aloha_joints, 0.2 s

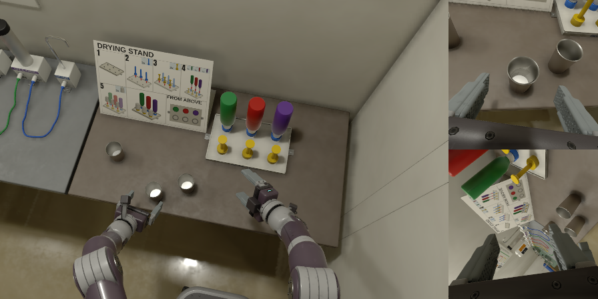R joints -7 2 52 98 123 42 147, 503 -6 1060, 59 64 -49, -66 3 -75, 72. L joints 35 -9 95 78 121 39 18, 428 303 909, 74 -13 -66, -18 -98 0, 94. Torso joints 749. Base. Camera 154 9 2193, 37 5 -93, 19 -98 2
[0.618, -0.152, 1.651, 1.355, 2.114, 0.677, 0.321, 1.00, -0.128, 0.039, 0.915, 1.702, 2.144, 0.726, 2.567, 0.77, 0.749, 0.000, 0.000, 0.000]

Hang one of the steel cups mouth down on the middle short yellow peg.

[0.562, 0.015, 1.602, 1.270, 2.210, 0.682, 0.266, 1.00, -0.128, 0.041, 0.915, 1.701, 2.145, 0.726, 2.567, 0.77, 0.749, 0.000, 0.000, 0.000]
